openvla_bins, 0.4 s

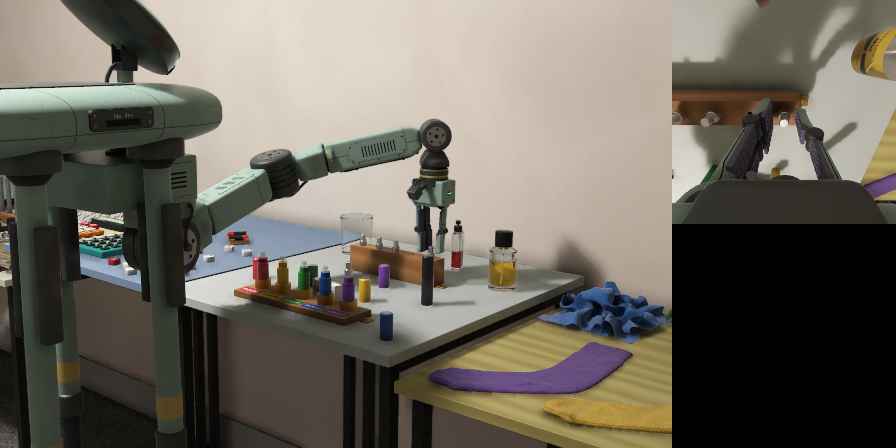R 217 45 1944, 0 98 20, 75 13 -65, 29. Base. Camera 512, 0 -98 -19

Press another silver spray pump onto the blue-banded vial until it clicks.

128 128 128 128 128 128 0 128 128 128
